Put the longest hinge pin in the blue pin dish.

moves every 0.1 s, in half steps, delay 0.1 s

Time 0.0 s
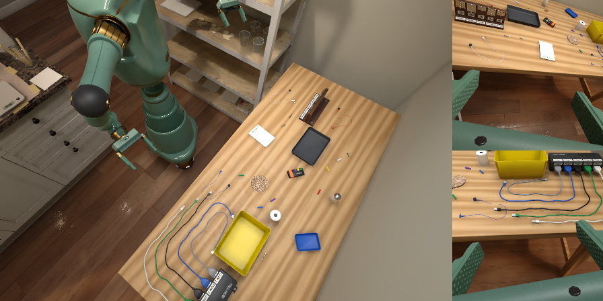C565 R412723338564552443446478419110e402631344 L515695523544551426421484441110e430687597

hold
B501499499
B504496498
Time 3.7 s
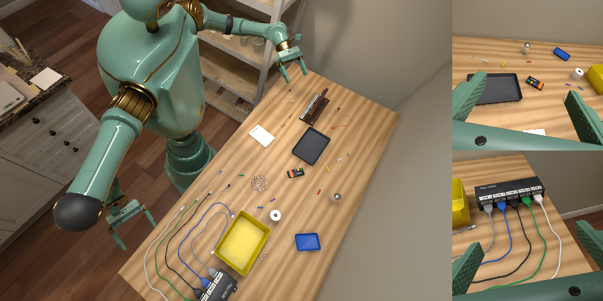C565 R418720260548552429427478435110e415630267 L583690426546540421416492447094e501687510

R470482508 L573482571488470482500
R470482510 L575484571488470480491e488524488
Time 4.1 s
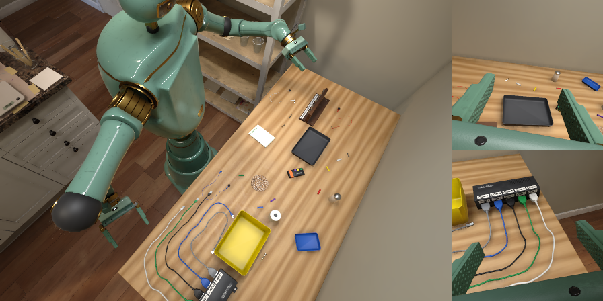C565 R412716262548552430427478435110e415630267 L598687441566526430428497431076e498691508

R470482508 L579492569490470482500e506524468
R472484510 L579496567488470480494e512524462
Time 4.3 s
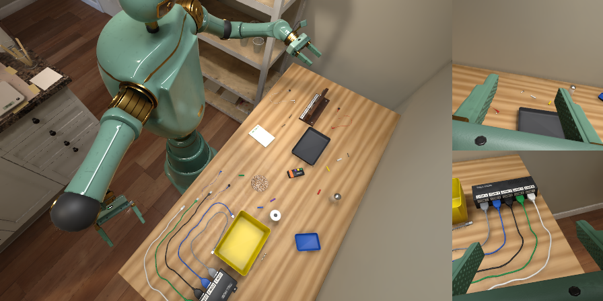C565 R409714263548552430428479434110e414630267 L606686449575519437436499424068e499693505

R474484508 L581498567488470480500e518522456
R474486508 L581500565488470482500
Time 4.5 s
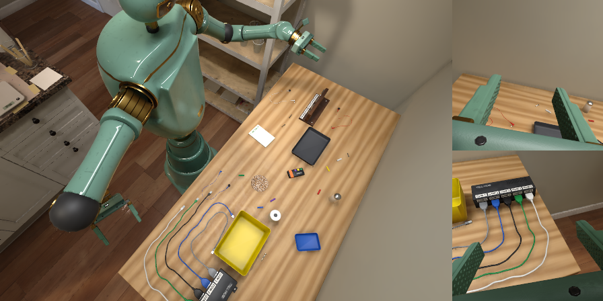C565 R406713264548552430428479435110e414630267 L613686454581512442442500419062e500694503

R478488506 L569502555490476484500
R482490506 L552502541494482488500
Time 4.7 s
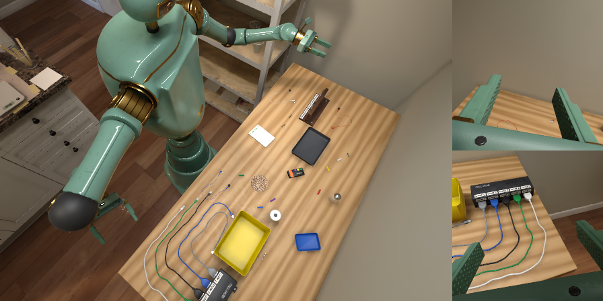C565 R404711265548552430428479434110e413630268 L621686461586505450450500413062e503696499

L530502522496488494500
R496498502 L510500506498494498497
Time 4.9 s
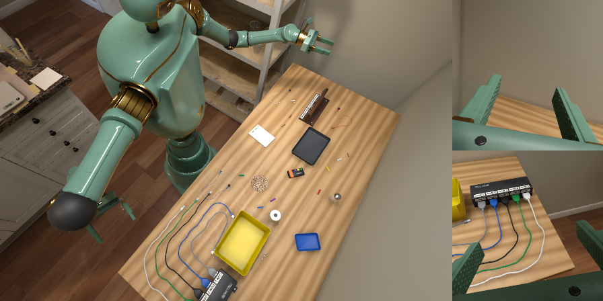C565 R402710265548552430428479435110e412630268 L626686465589501455455500411062e506697494

L502500498500498500497
L500500498
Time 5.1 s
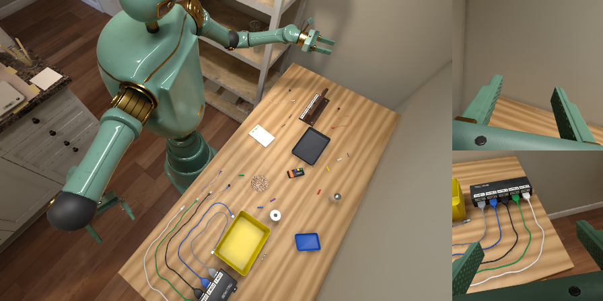C565 R402710265548552430428479435110e412630268 L626686465590500456456500410059e506697494

hold
hold
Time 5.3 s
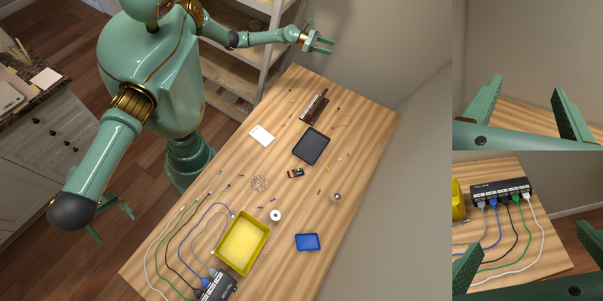C565 R402710265548552430427479435110e412630268 L626686465590501456456500410059e506697494

R498502500 L500502500
R498508500e498508500 L500508500e500506504
R500518500e498516500 L500518500e500514512
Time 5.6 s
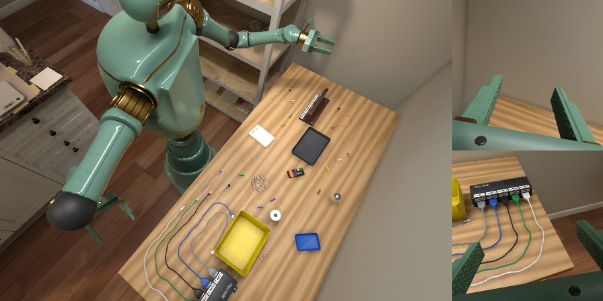C565 R402711265548552430427479435110e412631268 L626686465590501456456500410059e506697494

R500528500e498526500 L500530500e500524514
R500536500e498536500 L500538502e500532514
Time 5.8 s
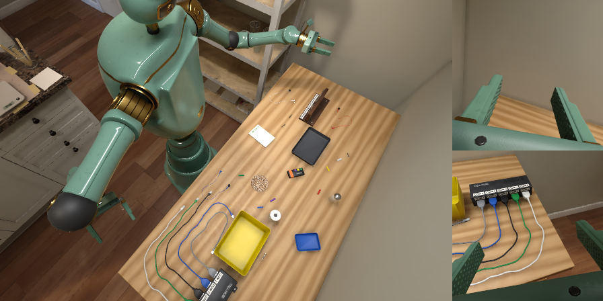C565 R402713265548552430428479435110e411634268 L626689465590501456456500410059e506699495

R500546498e496544500 L500546500e500538512
R500554498e494550500 L500554500e500544508
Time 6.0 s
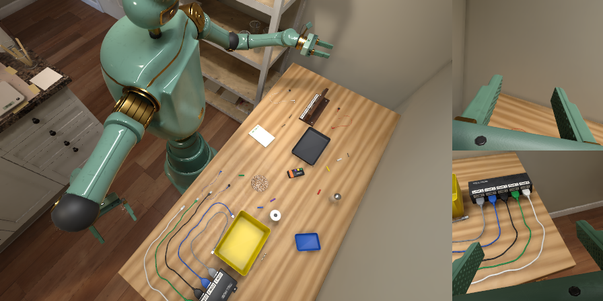C565 R402718265548552430428478435110e411638268 L626694465590501456456500410059e506703497

R500550500e498550500 L500552500e500544506
R500544500e502546498 L500546500e500542508
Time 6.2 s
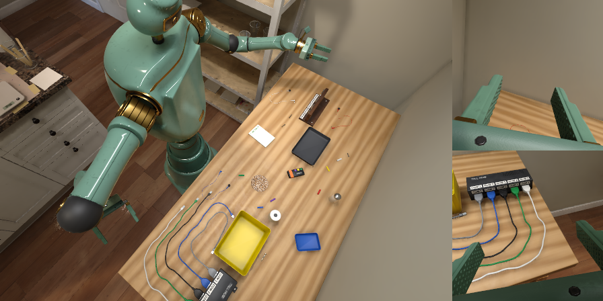C565 R402724265548552430428479434110e411644268 L627700465590501456456500410059e506708497

R498540500e504544498 L500542500e502540510
R498544500e502548498 L500546500e500542508
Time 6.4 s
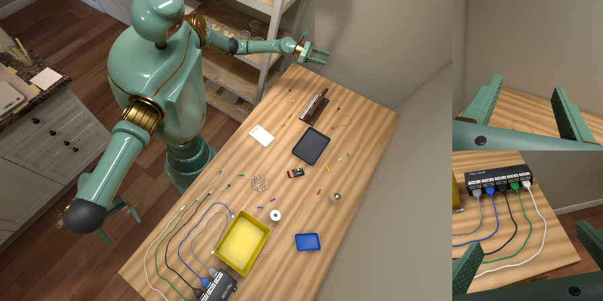C565 R402727265548552430428479434110e411646268 L627703465590501456456500410059e506710498

R500542500e502546498 L500544500e500540508
R500540500e504542498 L500538500e502538510
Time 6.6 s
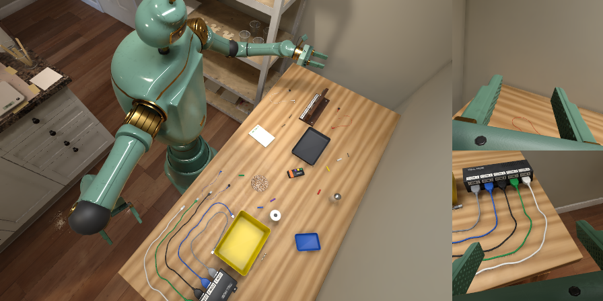C565 R402733265548552430428479434110e411653267 L627710465590501456456500410059e506717499

R500540500500502502500e504546498 L500540500e502540510
R500544500e504550498 L500546500e500542508
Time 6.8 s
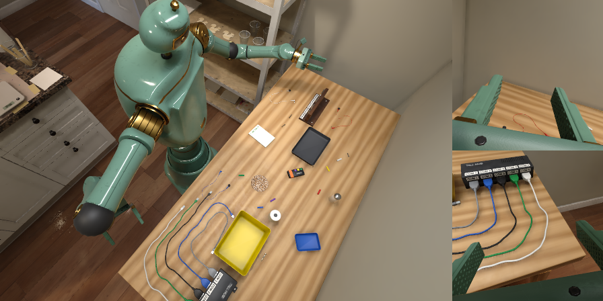C565 R402737265548552430428478435110e412658267 L627713465590501456456500410059e506721500

R500542500e504548498 L500542500e500540508
R500542500e502548498 L500540500e500540508
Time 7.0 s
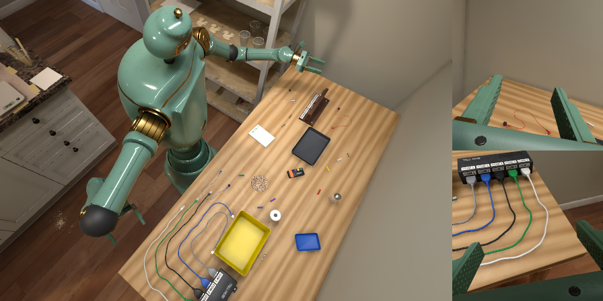C565 R402742265547552429427478435110e412663267 L627719465590501456456500410059e507725501

R500540500e504548498 L498540500e502540508
R500540500e504550498 L500542500e502540508
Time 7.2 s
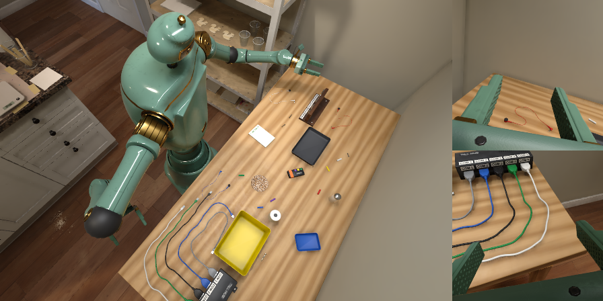C565 R402746265547552429427478435110e413668266 L627723465590501456456500410059e507730502

R500542500e504550498 L500540500e502540508
R500542500e504550498 L500542500e502540510
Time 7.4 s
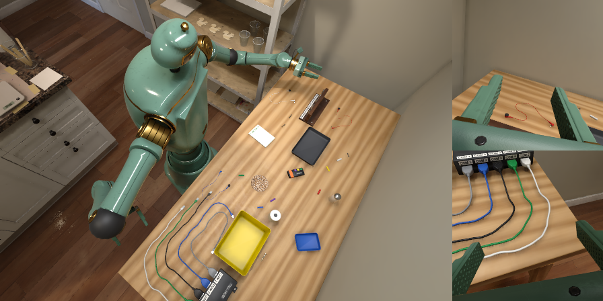C565 R402751265547552429427478435110e413673266 L627727465590501456456500410059e507734503

R498542500e506552498 L498544500e502540510
R498542500e506552496 L498542500e502540510
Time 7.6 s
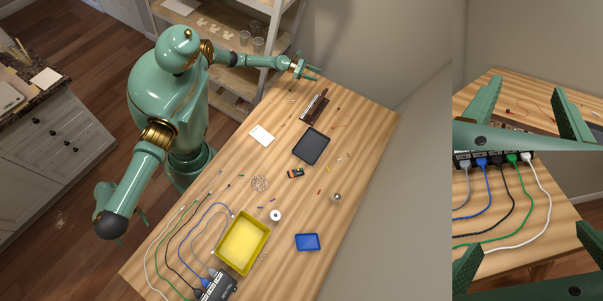C565 R402755265547552429427478435110e414678266 L627732465590501456456500410059e507738504

R500544500e506554498 L500540502e502540510
R500544500e506554496 L500542500e502540510
